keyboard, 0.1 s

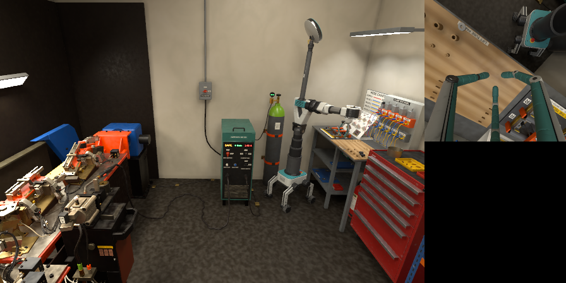R 1409 878 2428, 0 100 0, -7 0 100, 34, tips 0 -23 200, 20 11 199, -20 12 200. Base. Camera 1830, 0 36 93, 100 0 0

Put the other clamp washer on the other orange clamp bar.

> a8 s22 e1
